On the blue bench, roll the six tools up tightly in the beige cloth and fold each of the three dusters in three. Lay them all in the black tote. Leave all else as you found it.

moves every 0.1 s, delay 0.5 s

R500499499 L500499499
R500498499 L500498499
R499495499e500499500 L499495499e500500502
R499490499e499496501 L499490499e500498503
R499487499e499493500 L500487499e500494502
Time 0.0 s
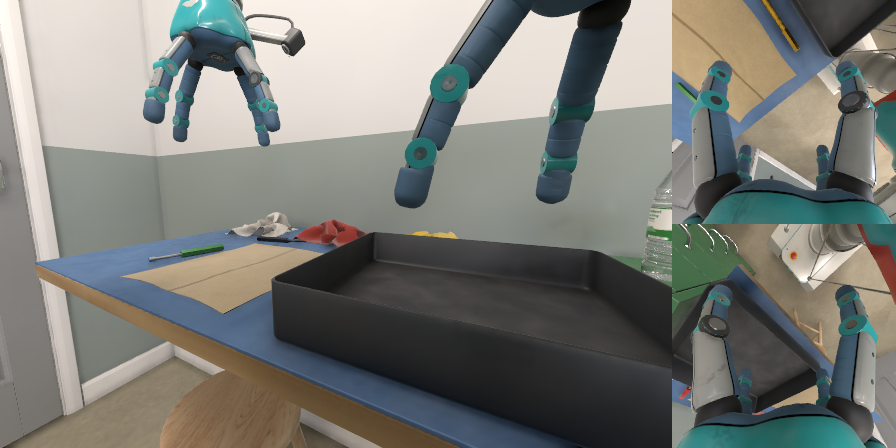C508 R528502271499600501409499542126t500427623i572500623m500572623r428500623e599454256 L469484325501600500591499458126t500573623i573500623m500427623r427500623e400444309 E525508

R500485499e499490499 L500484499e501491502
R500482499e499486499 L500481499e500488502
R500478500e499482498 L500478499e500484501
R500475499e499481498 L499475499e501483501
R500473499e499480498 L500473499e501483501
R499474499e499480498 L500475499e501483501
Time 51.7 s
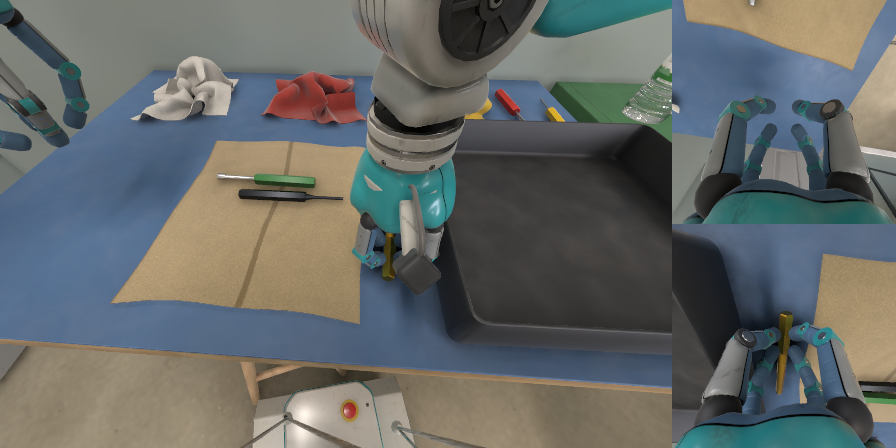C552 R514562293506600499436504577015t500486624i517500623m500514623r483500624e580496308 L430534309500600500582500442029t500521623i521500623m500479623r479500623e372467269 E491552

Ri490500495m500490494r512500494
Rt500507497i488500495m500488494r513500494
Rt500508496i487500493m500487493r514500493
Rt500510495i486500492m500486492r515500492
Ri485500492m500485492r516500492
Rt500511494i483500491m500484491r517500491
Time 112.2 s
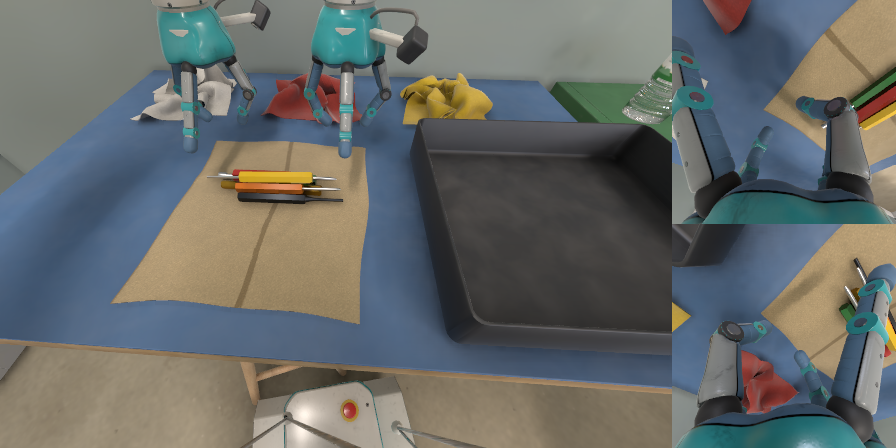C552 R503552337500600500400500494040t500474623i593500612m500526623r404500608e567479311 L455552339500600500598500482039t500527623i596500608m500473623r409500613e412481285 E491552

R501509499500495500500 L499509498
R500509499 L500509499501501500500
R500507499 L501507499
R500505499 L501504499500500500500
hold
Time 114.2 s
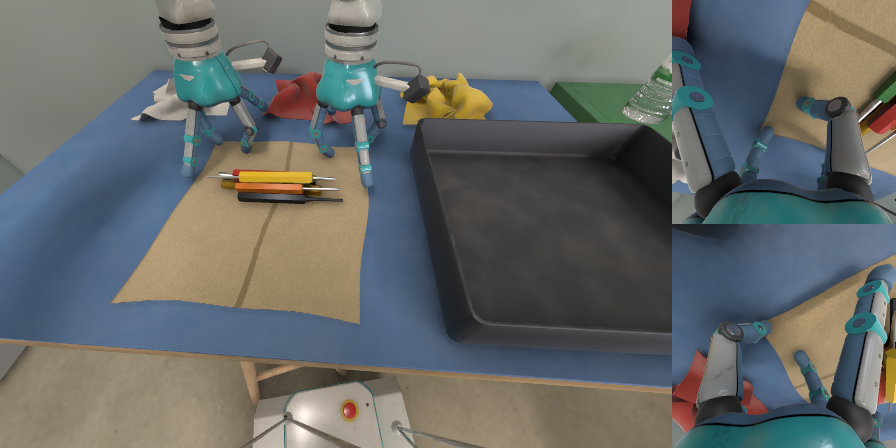C552 R504563341500600500403500474039t500474623i593500611m500526623r404500608e566485313 L456561344500600500591500459039t500527623i596500608m500474623r410500614e413487290 E491552

R497499498t500505500m500494500 L503500498t500495500m500504500
R498499498t500505500m500494500 L502500498t500495500m500504500
R498499499t500505500m500494500 L502500498t500496500m500504500
R497499499t500505500m500494499 L502500498t500495500m500504500
R497499498t500505500m500494499 L502500498t500495500m500504500
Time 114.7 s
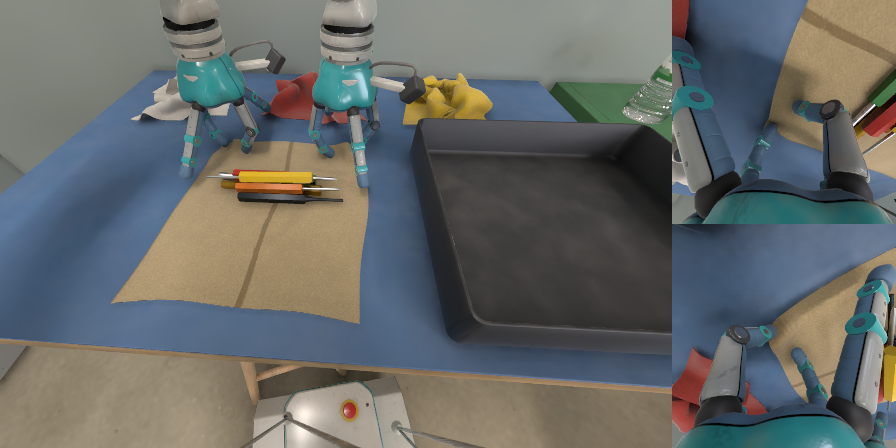C552 R503563340500600500403500474024t500482623i593500611m500520623r404500608e564486313 L457561343500600500591500459025t500520623i596500608m500481623r404500609e413487290 E491552

R498499499t500505500m500494499 L502500498t500495500m500504500
R498499499t500505500m500495500 L502500498t500495500m500504500
R497499499t500505500m500495500 L502500498t500495500m500504500
Rt500505500m500495500 Lt500495500m500504500
Rt500506500m500493501 Lt500495500m500504500
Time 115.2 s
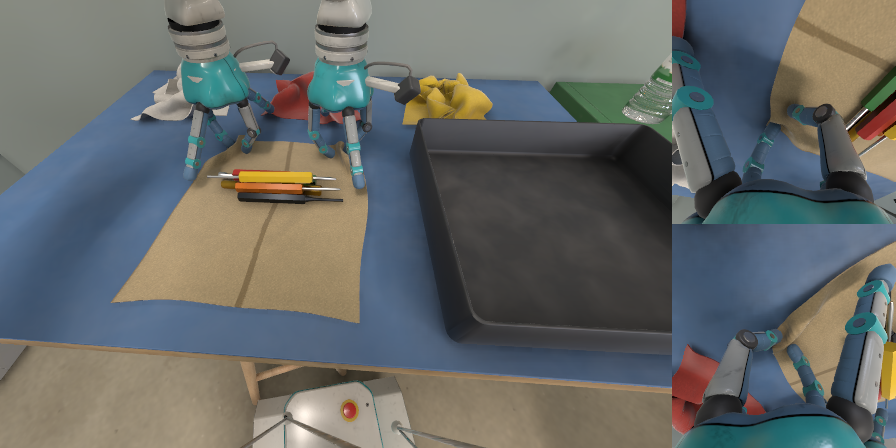C552 R501563340500600500403500474008t500490623i593500611m500511623r404500608e563486312 L459561343500600500591500459011t500512623i596500608m500487623r404500609e414487290 E491552

Rt500501499m500492501 L500500499t500495500m500504500
Rt500510495i502500498m500488494r501500501 Lt500497500m500505500
Rt500517490i499500500m500480487r505500504 Lt500497499m500503499
Rt500522487i497500503m500476481 Lt500491495i498500502m500511494r501500501
Ri495500504m500475482r505500504 Lt500485491i495500504m500519488r503500503
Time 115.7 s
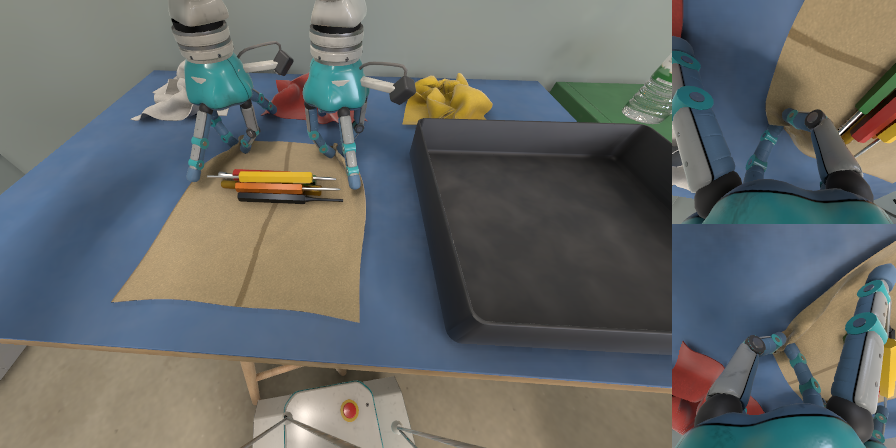C552 R500562340500600500403500474001t500494625i594500611m500508625r404500608e562486312 L460561342500600500591500459001t500505624i596500608m500491623r404500609e414487291 E491552

R500501499t500520488i496500503r505500504 Lt500483489m500523485r506500505
R500499499i496500503r505500504 L500498499i495500504r507500505
R500495498i497500502r506500504 L500495498i495500504r506500504
R500490497i497500502r506500504 L499491498i495500504r505500504
R500486496r506500504e503490503 L499487496i494500504r506500504
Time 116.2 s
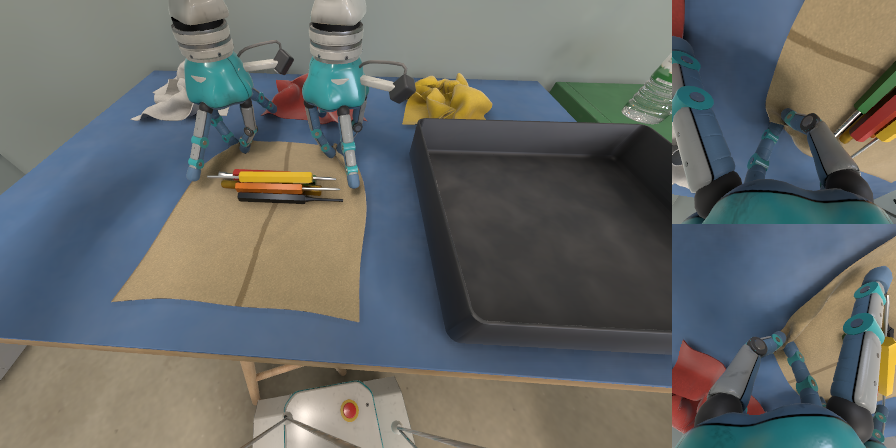C552 R500562340500600500403500474000t500494625i590500614m500507626r408500612e562486313 L460561342500600500591500459000t500505624i595500610m500492624r405500610e414487291 E491552

R500486495i498500501r506500503 L500486495i494500504
R500487494i498500501r505500503 L500487494i494500504
R500487494i498500501 L499487493i494500503r504500502
R500488493i497500502r504500502 L499488492i495500503r504500502
R500489492i497500502r502500501 L500489492r504500502
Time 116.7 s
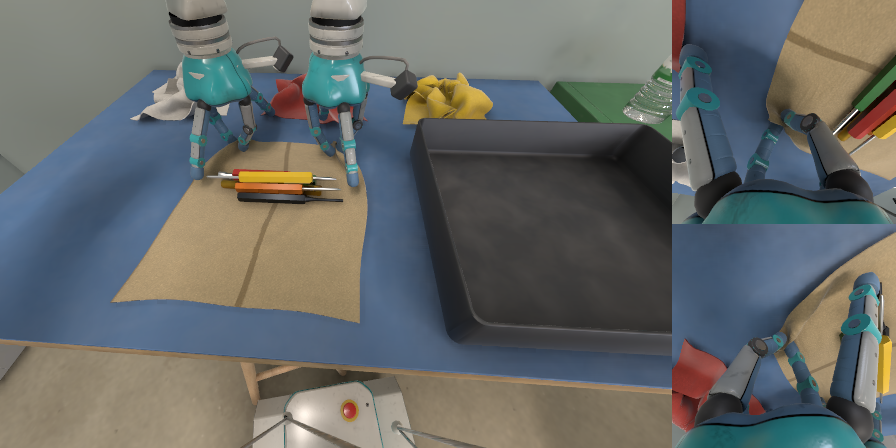C552 R499559334500600500404500472000t500495625i585500617m500508626r415500617e563483310 L459559336500600500592500461000t500504624i588500615m500492624r412500616e413485284 E491552

R500491492 L500491493i496500502r504500502
R500493494i499500500r501500500 L500493494i498500501r504500502
R500494496 L499494495
R500496497r502500501 Li499500500
Ri498500501
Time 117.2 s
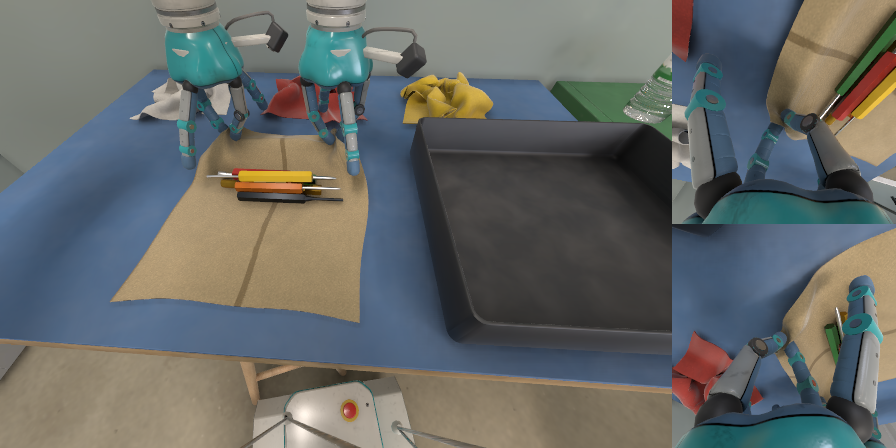C552 R499553331500600500404500472000t500495625i582500619m500508626r422500621e565479311 L459552333500600500592500461000t500504624i580500620m500492624r420500620e408481284 E491552

R500499499i497500502 Lr501500500
Ri496500502 Li499500500
Ri498500501
R500498496502499500500 L500497496501500500500
R500496493503499500500 L500496493502500500500
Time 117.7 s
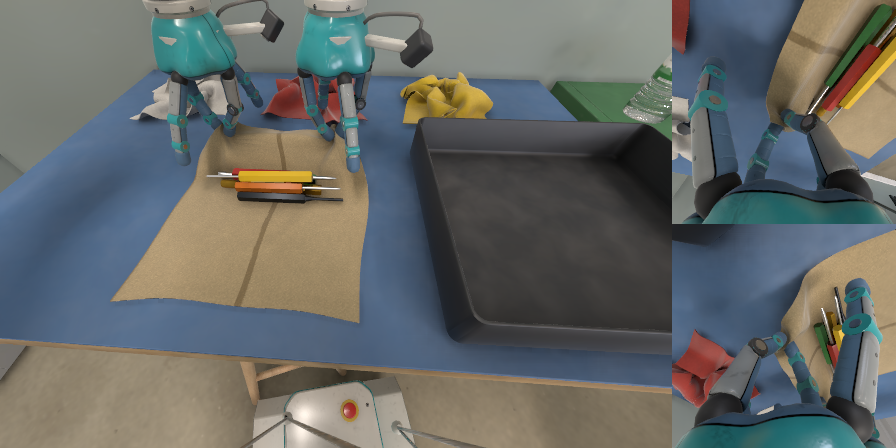C552 R499550329500600500404500472000t500495625i580500620m500508626r424500622e566478311 L459550331500600500592500461000t500504624i577500621m500492624r424500622e407480283 E491552

R500494490504500500500 L499495490504500500500
R500494488505500499500 L499494488505500499500
R499494487506500499500 L499494487506500499500
R499495487507500499500 L499495486506500500500
R500496486507500499500 L499497485507500500500
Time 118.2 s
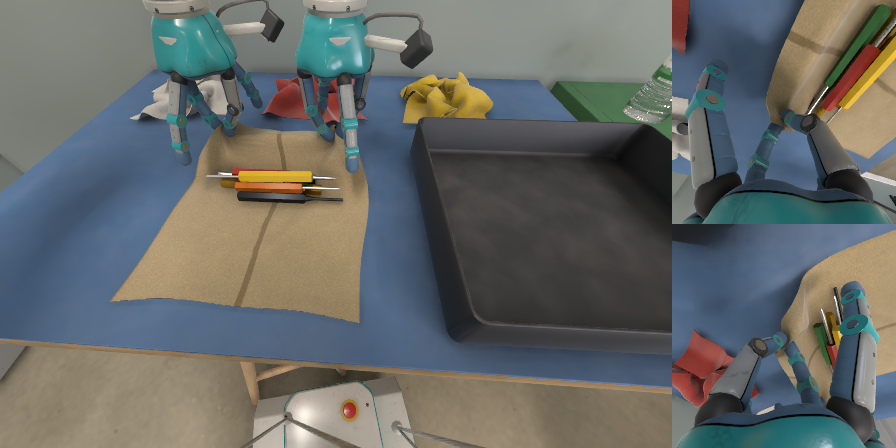C552 R499550328500600502404500471000t500495625i577500622m500508626r424500622e567477311 L459549330500600502592501461000t500504624i576500622m500492624r425500622e405479283 E491552

R500498486508501499500 L500498485508500499500
R500499486509500500500 L499499485508500499500
R499500485509500500500 L499500486508500499500
R499501487508500499500e493497500 L500501487508500499500
R499502489507500499500 L500501488508500499500
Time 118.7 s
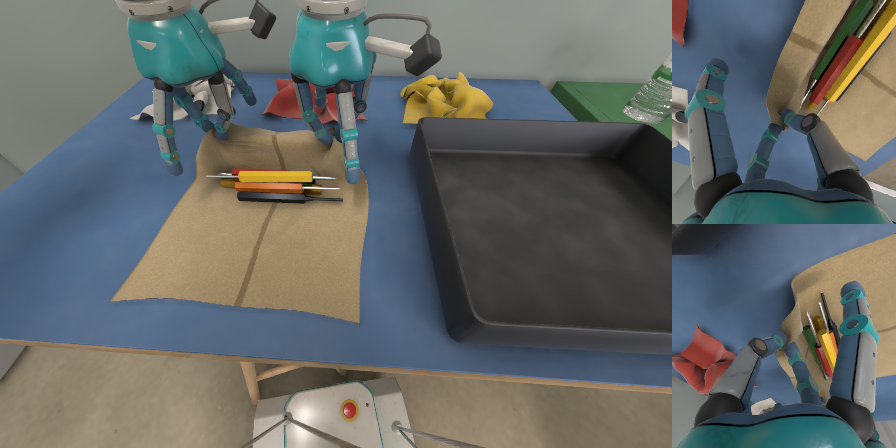C552 R499548322501599512404504471000t500495625i577500622m500508626r424500622e567475312 L458547324500599512592504461000t500504624i576500622m500492624r425500622e398478280 E491552

R499502491506500500500 L500501490506500500500
R500501493504500500500 L500501493504500500500
R501499496502500500500
R500499498
hold
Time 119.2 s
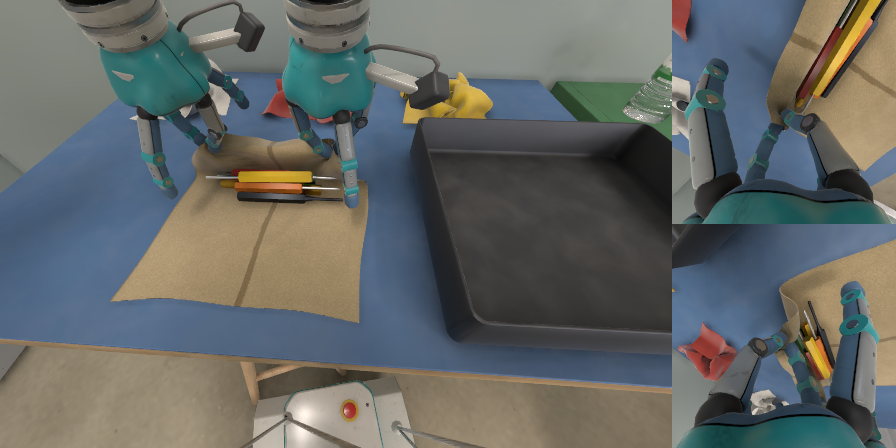C552 R498548316502596527404509472000t500495625i577500622m500508626r424500622e564474312 L458548317501596527592509463000t500504624i576500622m500492624r425500622e392479276 E491552

hold
hold
hold
R500499498502500500500 L500499498502500500500
R500499497504500500500 L500499496503500500500
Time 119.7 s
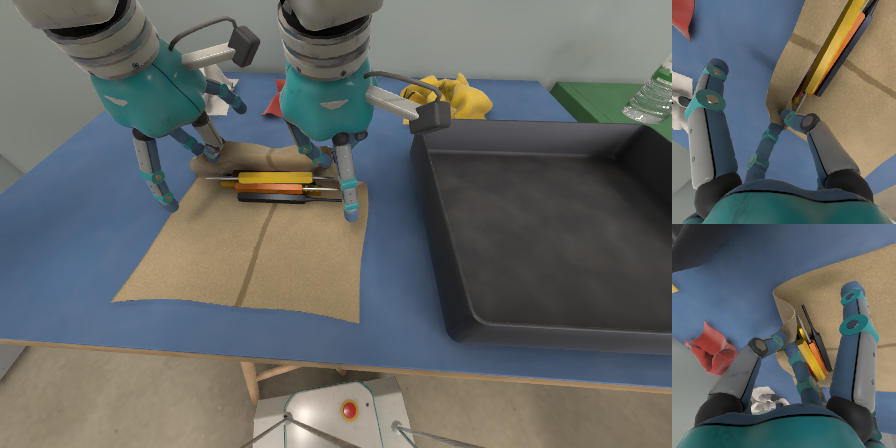C552 R498549313502595532404511473000t500495625i577500622m500508626r424500622e563475312 L458549315502595532592511463000t500504624i576500622m500492624r425500622e391480276 E491552

R500500496505500499500 L499500494505500500500
R500500494506500499500 L500500494506500499500
R500500494507500500500 L500500494507500499500
R500500494507500500500 L500500494507500500500e497502498
R500500494506500500500 L500501494506500500500
R500500495505500500500 L500500495505500499500
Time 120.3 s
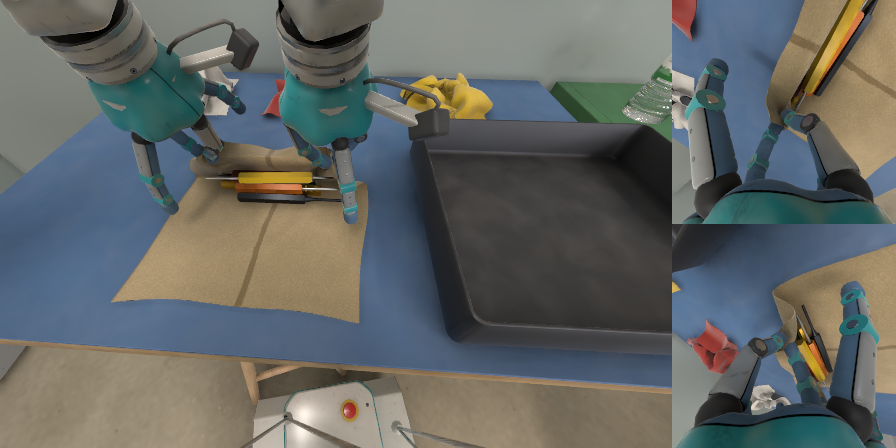C552 R498550312502593538404513474000t500495625i577500622m500508626r424500622e562475312 L458549314502593538592513464000t500504624i576500622m500492624r425500622e390481275 E491552

R500500496504500499500 L500500495504500499500
R500500496503500499500 L499499497503500500500
R500499498 L500499498
hold
hold
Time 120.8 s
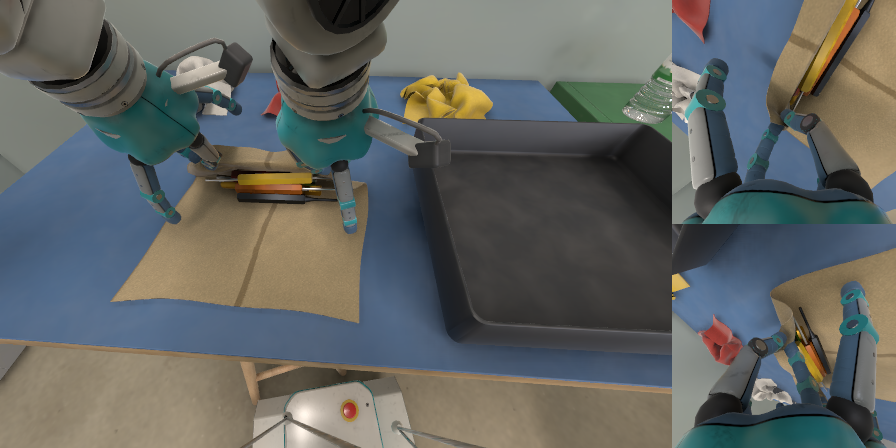C552 R498550310502588548404516475000t500494625i577500622m500508626r424500622e558476311 L458550311503588548592516465000t500504624i576500622m500492624r425500622e389483273 E491552

hold
hold
Rt500517489i501500499m500477484r498500499 Lt500486491i502500499m500520487r498500499
Rt500506494i509500495m500489491r490500495 Lt500496495i509500496m500510493r491500495
Rt500494497i512500493m500503496r485500491 Lt500507498i516500491m500497498r485500492
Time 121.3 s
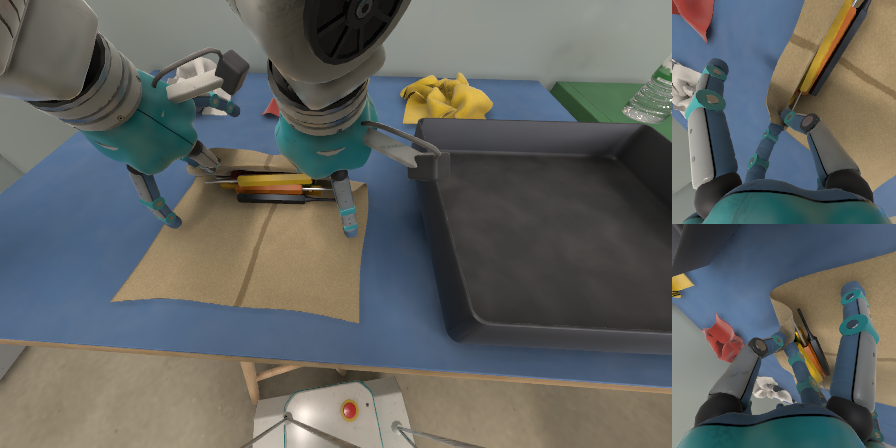C552 R498550309503587549405517475000t500494625i577500622m500508626r424500622e557477311 L458550311502587549592517466000t500504624i576500622m500492624r425500622e388484273 E491552

Rt500490499i511500493m500508498r487500492 Lt500511499i515500491m500492499r484500490
Rt500489500i511500492m500509499r492500494 Lt500511500i513500490m500490501r487500491
Rt500493501i509500493m500507501r493500495 Lt500507501i507500494m500493502r495500495
Rt500498500i507500494 Lt500502501m500497501r495500495
Li503500497r497500497
Lt500499500i502500498
Rr497500497
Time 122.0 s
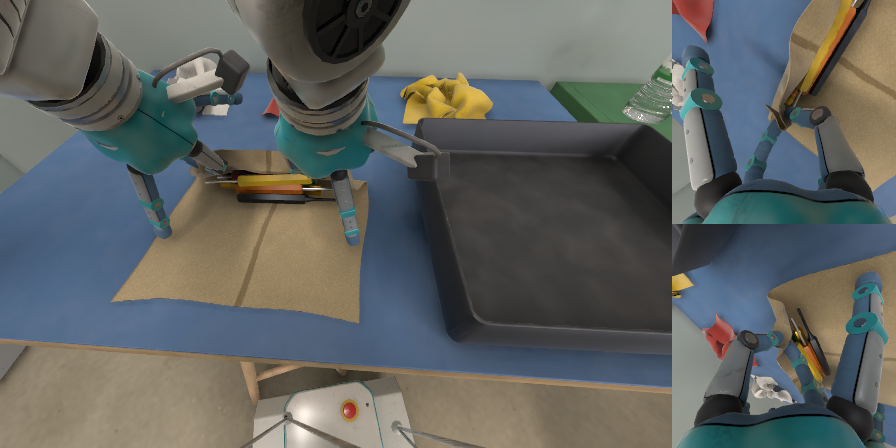C552 R498550309503587549405517475013t500486623i589500614m500513623r409500613e557477311 L458550311502587549592517466013t500514623i593500612m500487622r409500613e388484273 E491552

Rr497500497
Li502500498
Rr498500498
R500498496 L500498496i502500498
R500497491r496500496 L499497491i504500496
R501495487500501501500 L497495487499499500500
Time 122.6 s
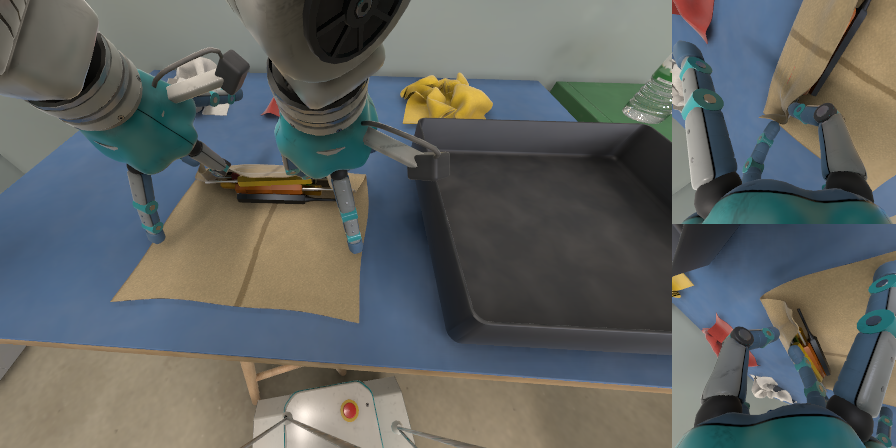C552 R498550309503587549405517475019t500484623i596500608m500516623r408500612e557477311 L458550311502587549592517466018t500516623i592500612m500484623r404500608e388484273 E491552

R504492484498502501500 L494493483498498500500
R507489484494503502500 L492490484494496499500
R510487486490505502500 L489488487490494498500
R512486488487507503500 L486486489487492498500
R513485489486507504500 L485486488486492498500
R513485488487507503500 L486486487487492498500
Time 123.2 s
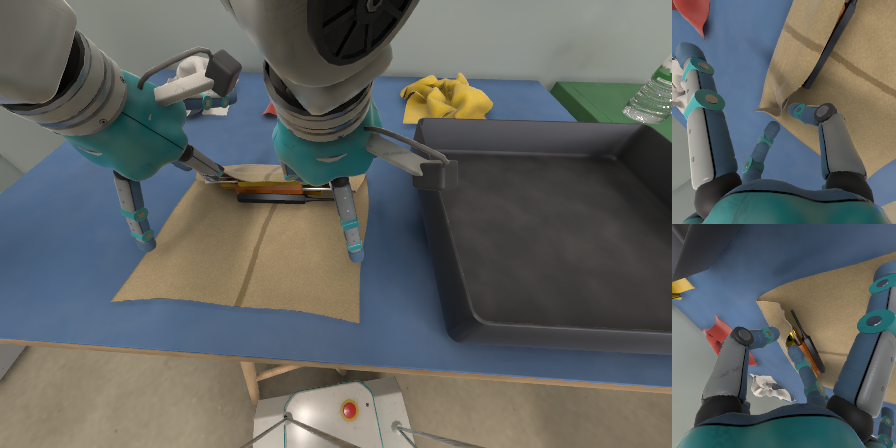C552 R499549304502588548404516477019t500484623i596500608m500516623r408500612e557477311 L457548306502588548593516467018t500516623i592500612m500484623r404500608e387483272 E491552

R513486487487507503500 L486487487487492499500
R512488485488508503500e519496500 L486488486488492499500
R512490482489509502500 L486489484489493499500
R512491481490509501500 L486491483489494500500
R511492482491508501500 L487492484490495501500
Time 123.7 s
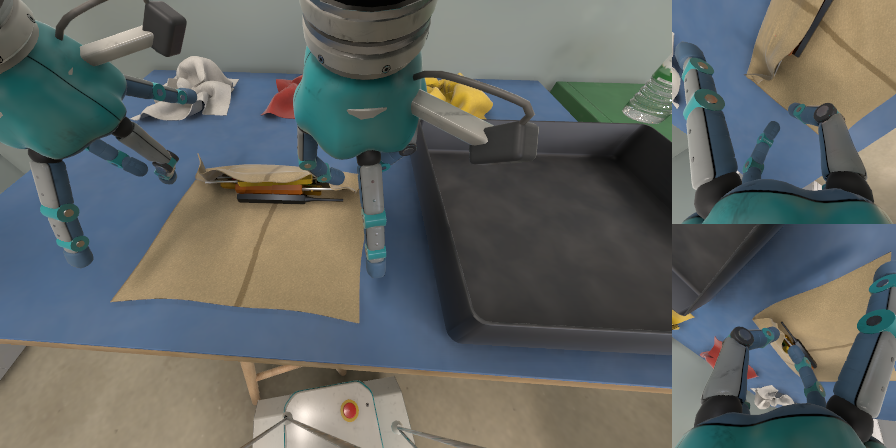C552 R505542297502596526401506486019t500484623i596500608m500516623r408500612e568475312 L450542298501596527597505477018t500516623i592500612m500484623r404500608e380476268 E491552

R509494486493507501500 L490493486492495501500
R507496489495505501500 L492495490494496500500
R504497493496503500500 L495497493496498500500
R502498496498501500500
hold
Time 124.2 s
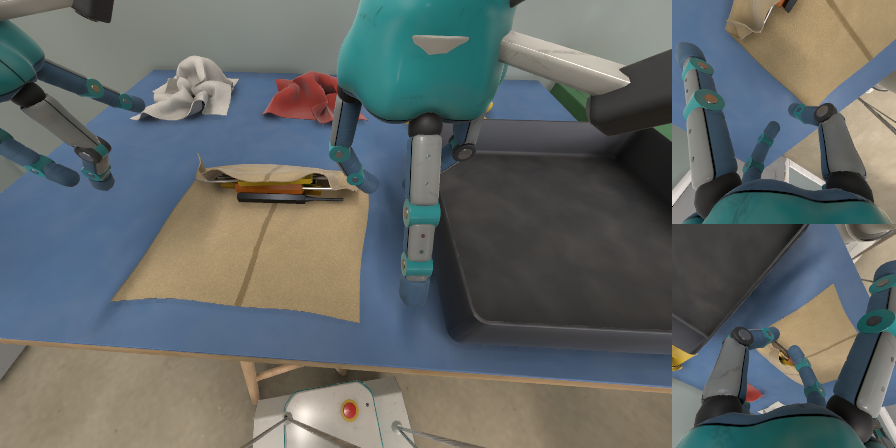C552 R511537292501600506400501504019t500484623i596500608m500516623r408500612e577475314 L442537295500600506599501487018t500516623i592500612m500484623r404500608e374471271 E491552

hold
hold
L502499507t500508500m500492500
L505499515t500509500m500491500
L509499524
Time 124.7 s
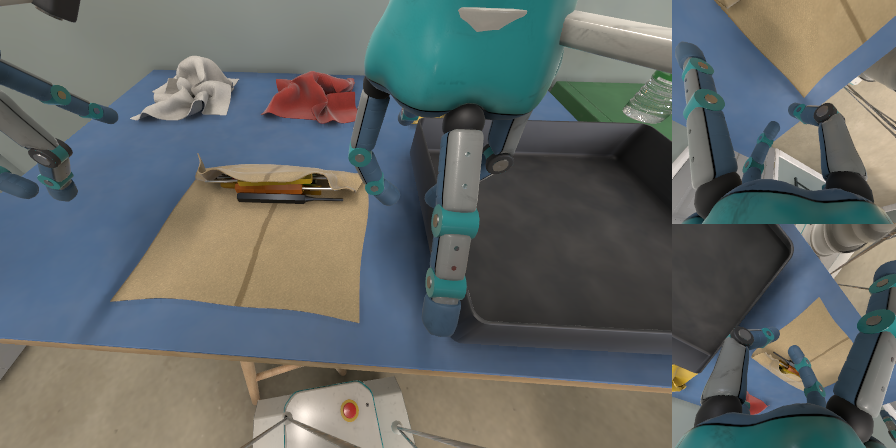C552 R513536288500600500400500509019t500484623i596500608m500516623r408500612e580475314 L439536292500600500600500491018t500516623i592500612m500484623r404500608e372470269 E491552

L511499530
L512498533
L512498533
L512499533e520499516
L512500532
L511506527501500500500
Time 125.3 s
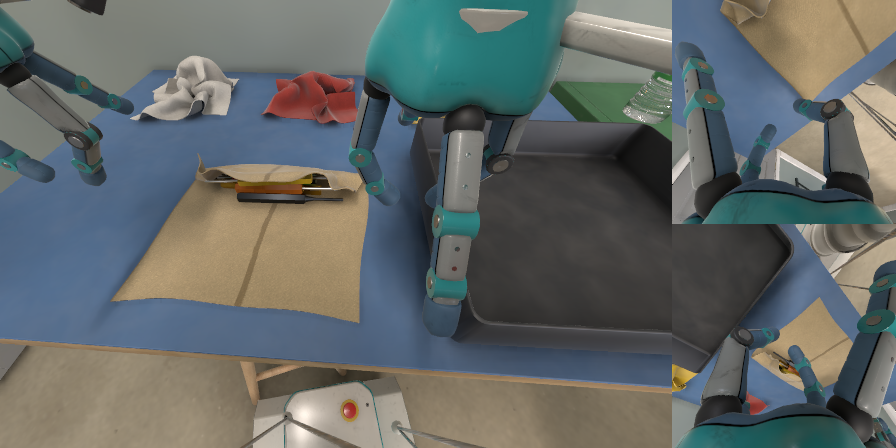C552 R513536288500600500400500509019t500484623i596500608m500516623r408500612e580475314 L442536300500600500600500491034t500524623i592500612m500476623r404500608e377471274 E491552

L509512521
L506513514
L503510508
L502505503
hold
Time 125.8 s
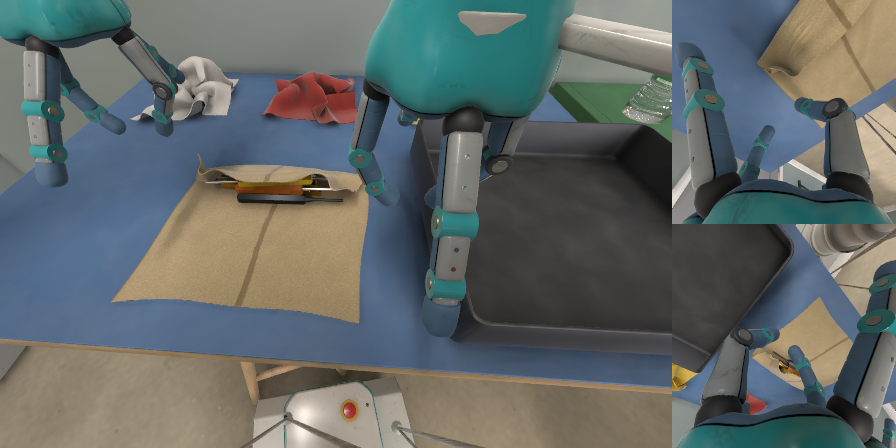C552 R514536284500600500400500507019t500484623i596500608m500516623r408500612e580475311 L449537313500600499600500493036t500525623i592500612m500475623r404500608e389472276 E491552

L500499499
hold
L500499499500499500500t500495500m500505500
L500500499500496500500
L501502498500493500500t500495500m500506500
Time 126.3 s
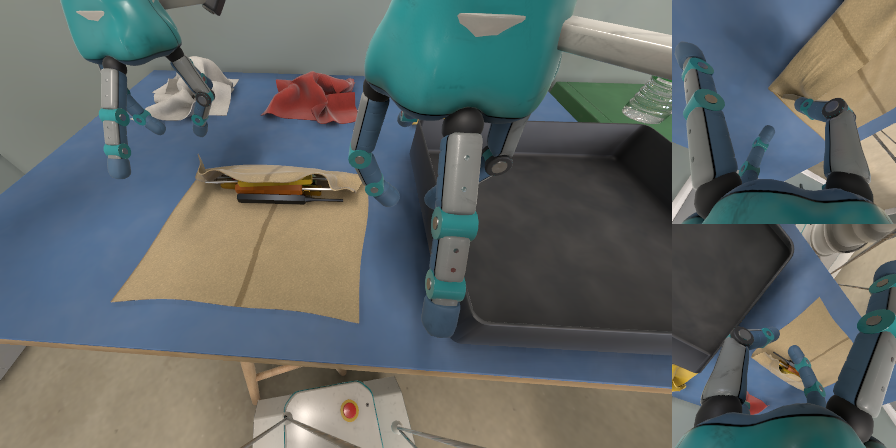C552 R514536284500600500400500507019t500484623i596500608m500516623r408500612e580475311 L451542319500600500600500493036t500525623i592500612m500475623r404500608e393475278 E491552

L502504498500489500500t500497499m500504499
L502505497500485500500t500493497i503500498m500510496r502500502
L502506497500484500500t500497499i504500496m500505498r500500501
L503506497500484500500t500494498i502500498m500510496r503500503
L502506497500483500500t500503502i503500497m500496502r500500499
L501506497501484500500t500503502
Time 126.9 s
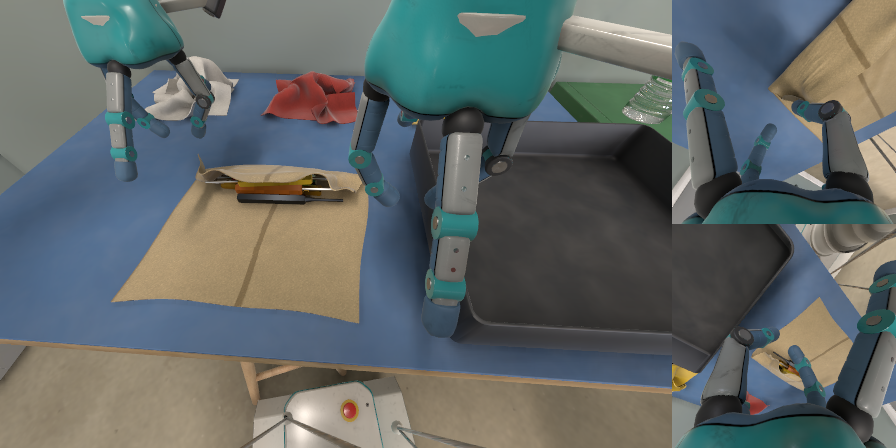C552 R514536284500600500400500507019t500484623i596500608m500516623r408500612e580475311 L451543318500600500600500501026t500519623i592500612m500480623r404500608e393476278 E491552

L501508498501489500500m500494503r498500498
L502510498500494500500r497500497
L501511499500497500500
L500510499
L500508499
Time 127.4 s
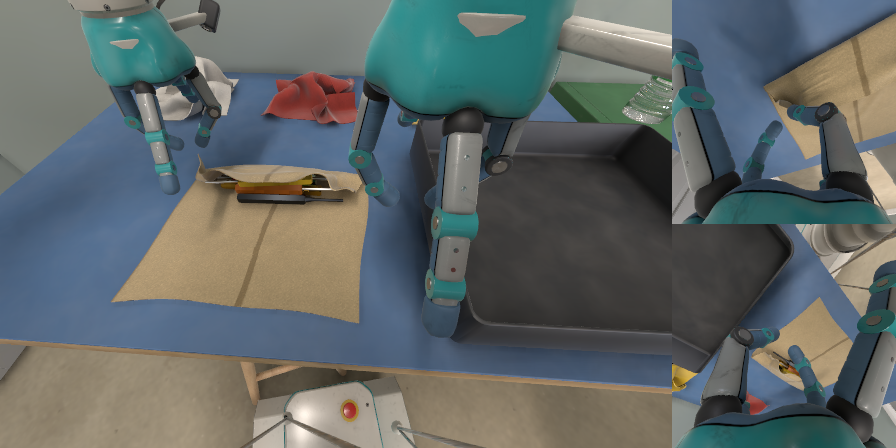C552 R514536284500600500400500507019t500484623i596500608m500516623r408500612e580475311 L452548317500600500594500535018t500517623i596500609m500485622r406500611e394479277 E491552

L501505499
hold
hold
hold
Lt500494500m500505500r497500497
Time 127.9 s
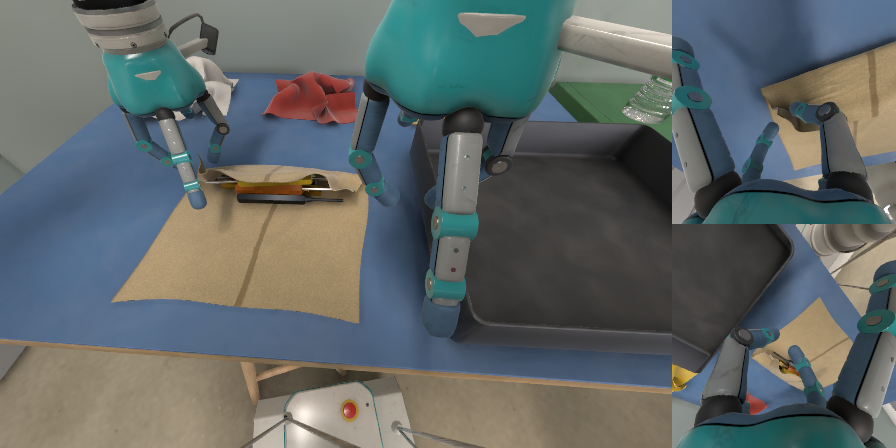C552 R514536284500600500400500507019t500484623i596500608m500516623r408500612e580475311 L452553317500600500592500540022t500518623i596500608m500482623r407500611e395483277 E491552

L500499500
Lt500494500m500506500
L500499499t500494500m500506500
Lt500494500m500506500
Lt500494500m500506500
Lt500494499m500506499
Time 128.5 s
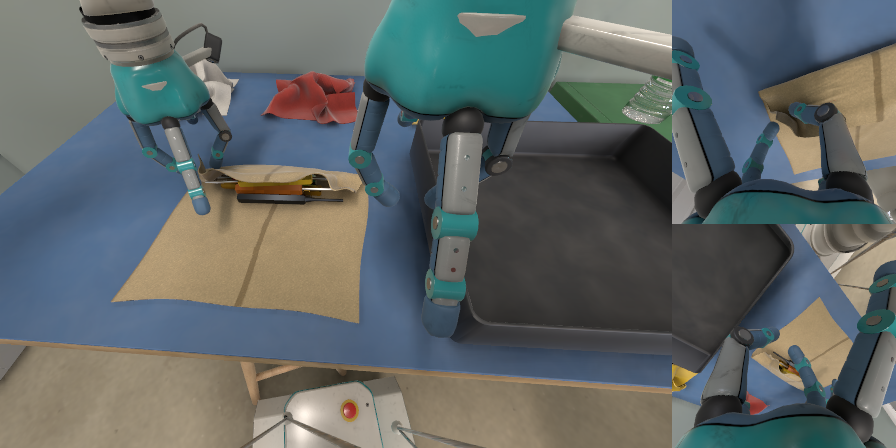C552 R514536284500600500400500507019t500484623i596500608m500516623r408500612e580475311 L453555317500600500592500540015t500514624i596500608m500485624r407500611e395483277 E491552

Lt500498499m500504499
Lt500493496i498500502m500510494r498500498
Lt500488493i496500504m500518489r501500500
Lt500484490i495500504m500521485r503500502
L500499499i495500504r504500503
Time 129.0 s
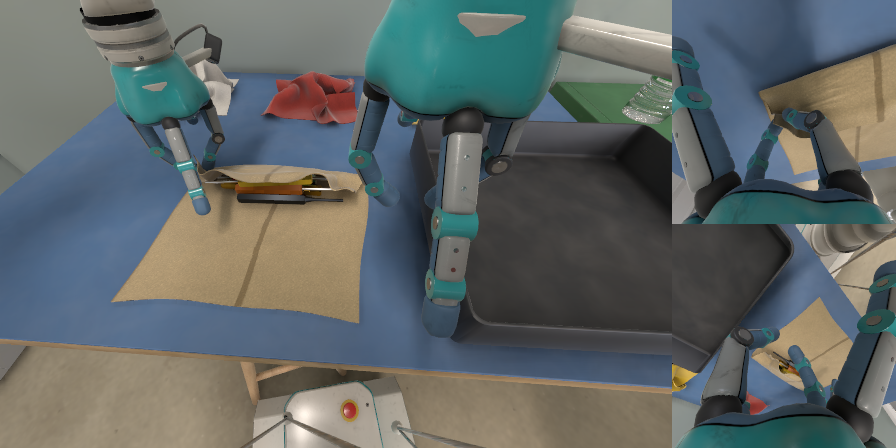C552 R514536284500600500400500507019t500484623i596500608m500516623r408500612e580475311 L453555317500600500592500540000t500506624i596500608m500492624r407500612e395483277 E491552

Li495500504r503500502
Li495500504m500521486r502500501
L500499500i494500504
Li494500504r499500499
L500499499i494500504
L500499499i494500503
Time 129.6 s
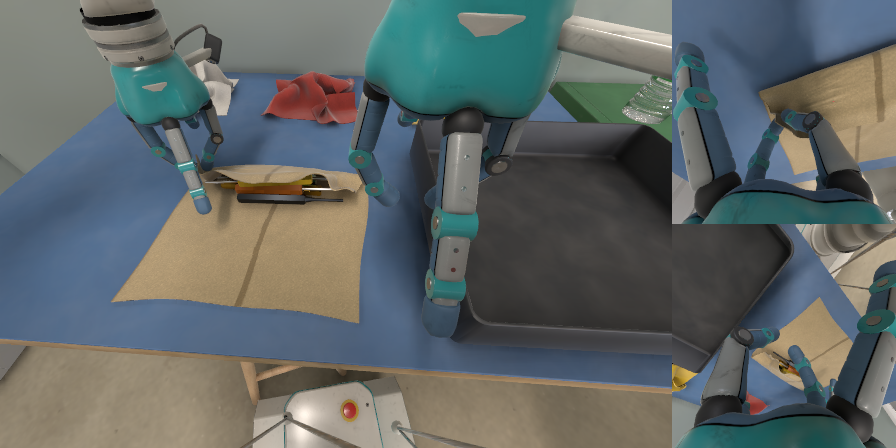C552 R514536284500600500400500507019t500484623i596500608m500516623r408500612e580475311 L453555317500600500592500540000t500505623i591500613m500493624r414500617e395484277 E491552

hold
hold
L500498497500502500500i496500502
L499496495500504500500i496500502
L497494494500506500500
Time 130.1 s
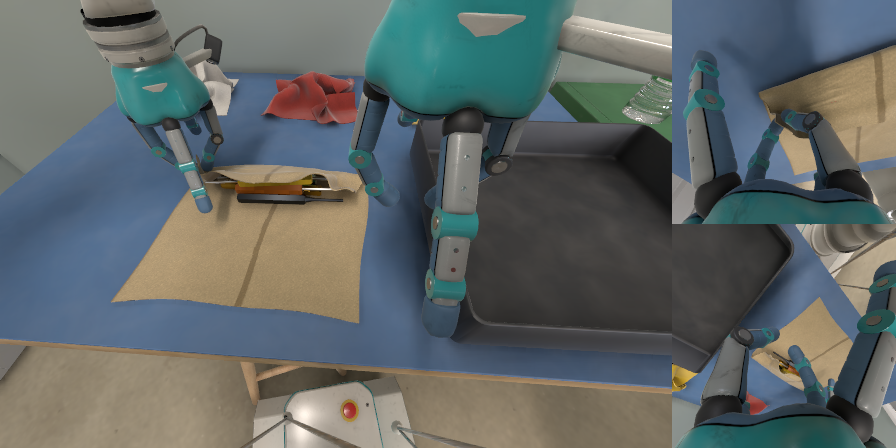C552 R514536284500600500400500507019t500484623i596500608m500516623r408500612e580475311 L452555317500600500592500540000t500505623i582500619m500493624r419500620e395484277 E491552

L497493492500508500500
L497494491500509500500
L497495490500509500500
L497496490500510500500
L497497490500510500500
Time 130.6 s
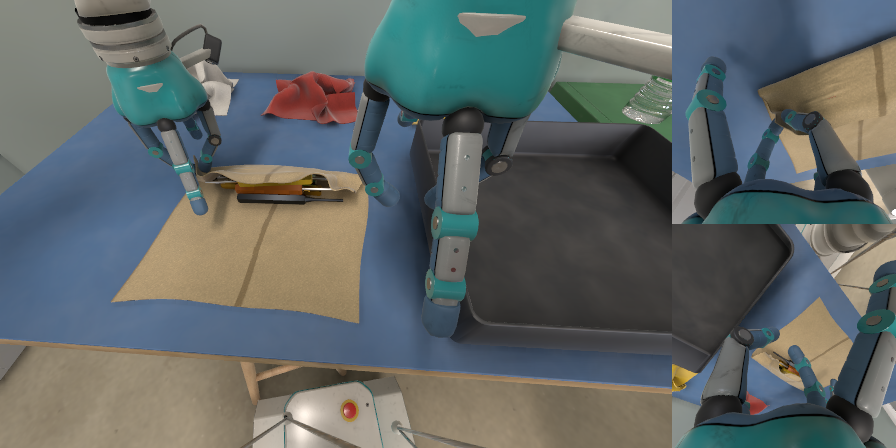C552 R514536284500600500400500507019t500484623i596500608m500516623r408500612e580475311 L452554316500600500594500535000t500505623i576500622m500493624r419500620e394483277 E491552

L498498490500510500500
L499498491500509500500
L499499493500506500500
L499499495500504500500
L499499497
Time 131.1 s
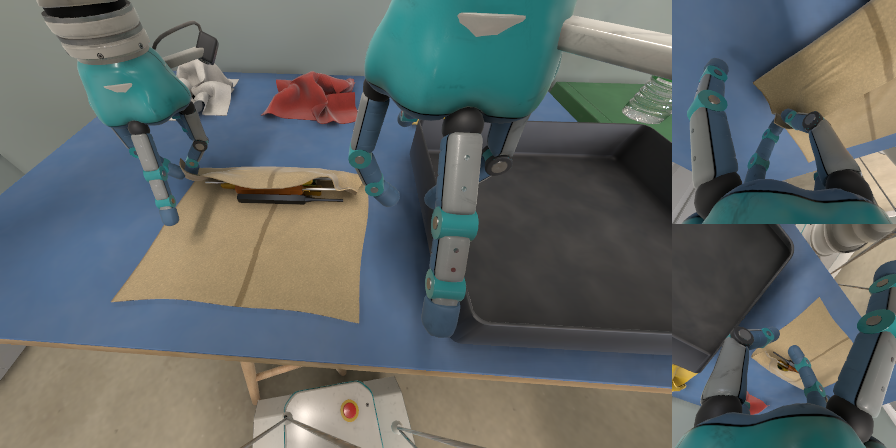C552 R514536284500600500400500507019t500484623i596500608m500516623r408500612e580475311 L450552311500600500598500517000t500505623i576500622m500493624r419500620e390481275 E491552

hold
hold
hold
L500498499
hold
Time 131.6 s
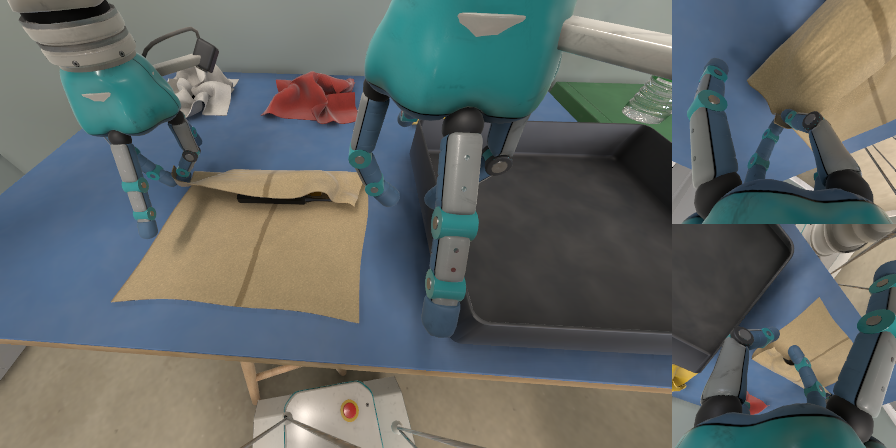C552 R514536284500600500400500507019t500484623i596500608m500516623r408500612e580475311 L450552308500600500600500507000t500505623i576500622m500493624r419500620e389480274 E491552

L500499498500501500500
L500501496
L499503495500502500500
L499503494500502500500
L499503494500502500500
L499504494500503500500
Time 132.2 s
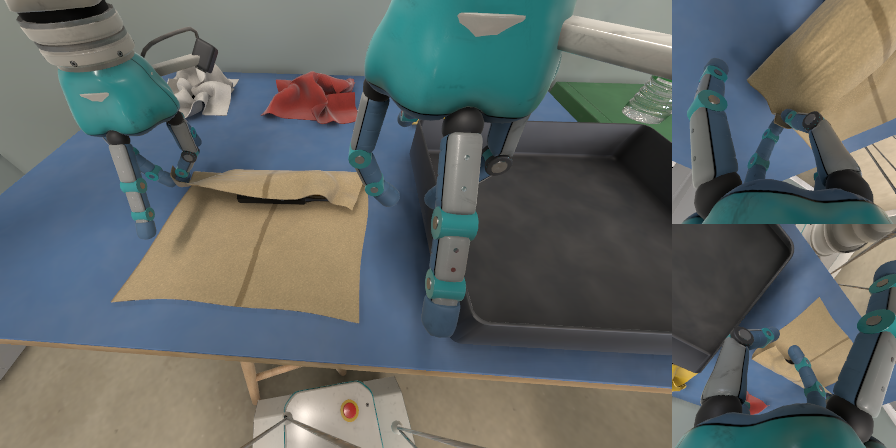C552 R514536284500600500400500507019t500484623i596500608m500516623r408500612e580475311 L450552308500600500600500507000t500505623i576500622m500493624r419500620e388480274 E491552

L499505494
L500505495
L500504496
L500504497
L500503498
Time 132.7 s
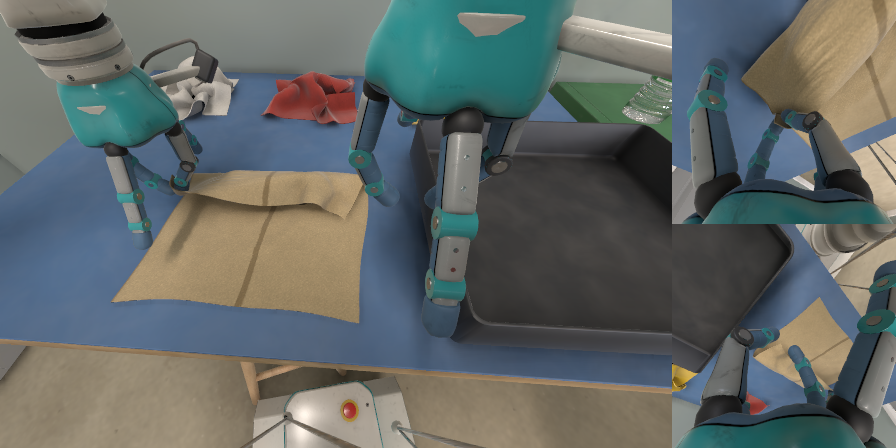C552 R514536284500600500400500507019t500484623i596500608m500516623r408500612e580475311 L449554305500600500600500503000t500505623i576500622m500493624r419500620e388482273 E491552

L500502498
hold
hold
hold
hold
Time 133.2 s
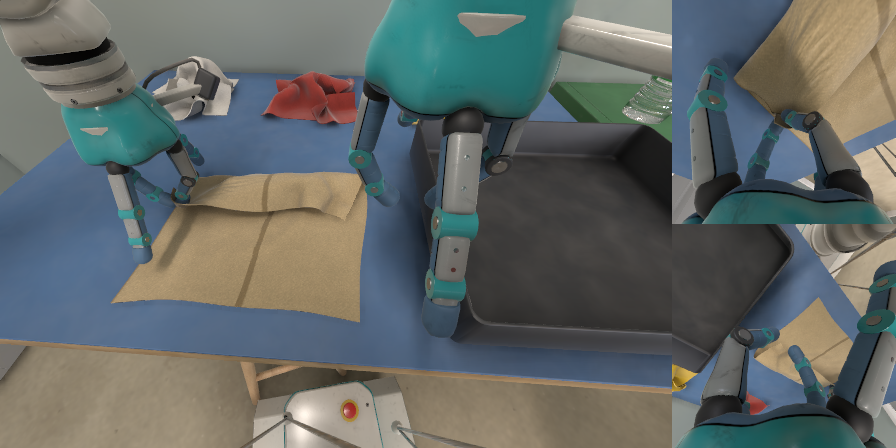C552 R514536284500600500400500507019t500484623i596500608m500516623r408500612e580475311 L449558303500600500600500501000t500505623i576500622m500493624r419500620e387483272 E491552

Lt500488492i502500499m500519488r498500499
L499499499t500498496i510500495m500507494r490500493
Lt500509499i512500493m500493498r486500490
Lt500513500i514500491m500488500r489500492
Lt500514501i511500492m500486501r493500494
Lt500507501i510500493m500491502
Lr497500497
Lr494500495
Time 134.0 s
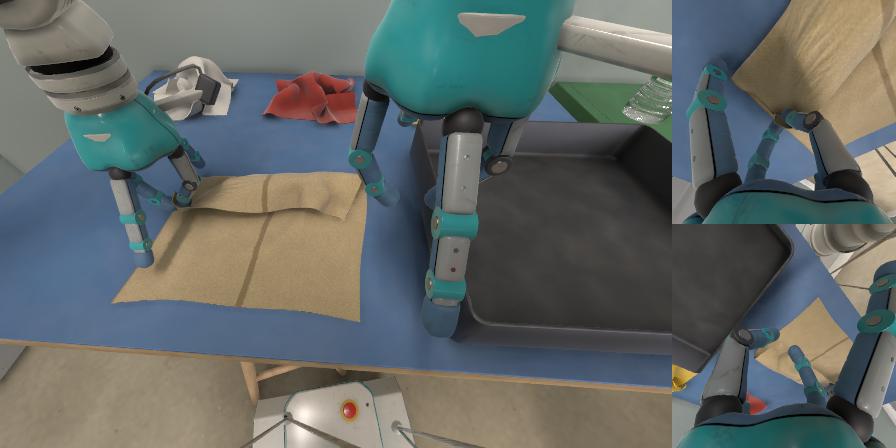C552 R514536284500600500400500507019t500484623i596500608m500516623r408500612e580475311 L449558303500600500600500501000t500507622i583500618m500493622r413500616e387484272 E491552

Lt500499500r493500494
L499499499
Li502500498r498500498
L498500499
hold
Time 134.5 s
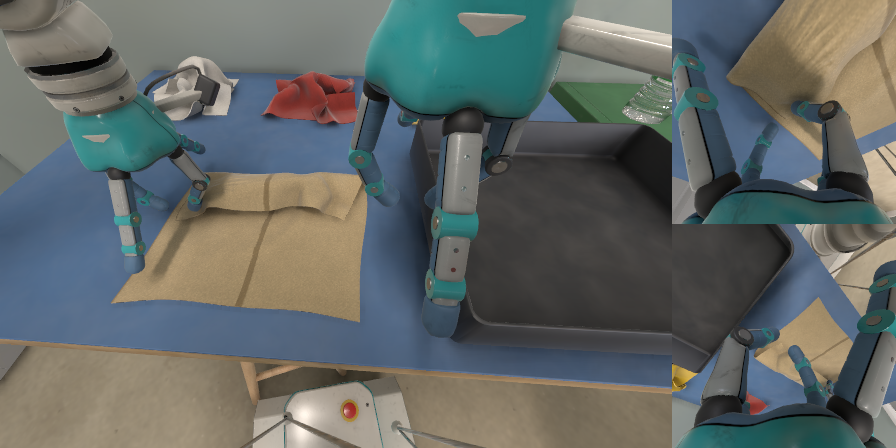C552 R514536284500600500400500507019t500484623i596500608m500516623r408500612e580475311 L449558303500600500600500501025t500519623i595500609m500481623r409500613e387484272 E491552

hold
hold
hold
L493496499
L487493498
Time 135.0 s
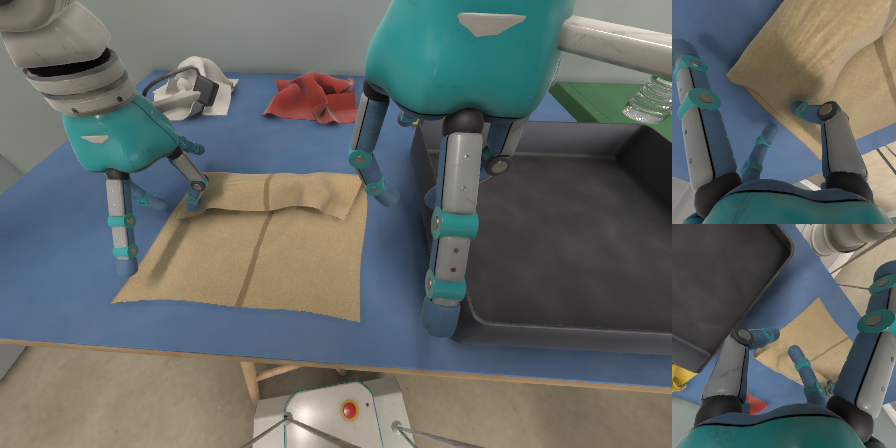C552 R514536284500600500400500507019t500484623i596500608m500516623r408500612e580475311 L448559303500600500600500501024t500519623i595500610m500481623r404500608e387484272 E491552

L485490498500496500500
L485488498500492500500
L485486498500488500500
L484485498500485500500
L484484499500484500500
L485484499500484500500
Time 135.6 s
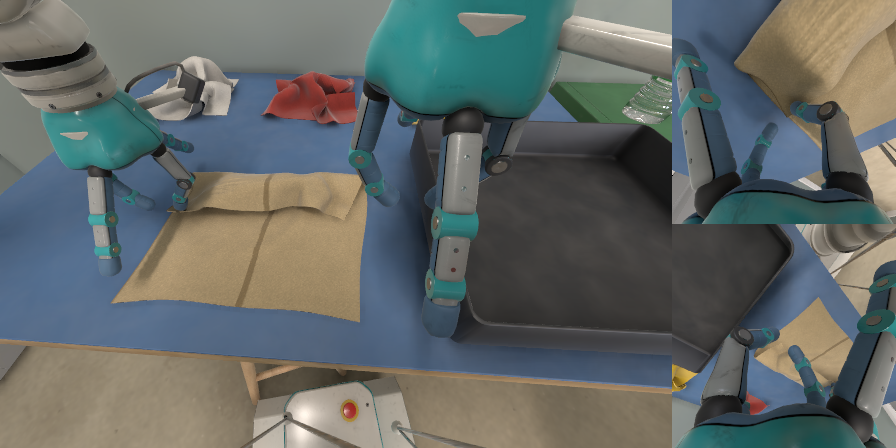C552 R514536284500600500400500507019t500484623i596500608m500516623r408500612e580475311 L444556302500600500600500504024t500519623i595500610m500481623r404500608e383482269 E491552

L486484498500484501500
L485484499500484501500
L486485499500485500500
L488487498500486500500
L491489499500490500500
